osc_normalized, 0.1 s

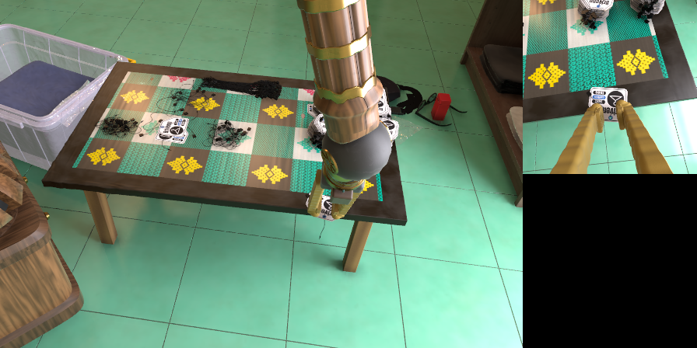R 752 -525 33, 31 31 -90, 70 -71 0, 23. Camera 237 -897 737, 47 53 -71, 78 -63 4

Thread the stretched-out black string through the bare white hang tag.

[-0.010, -0.009, 0.031, 0.000, 0.000, 0.000, 0.68]
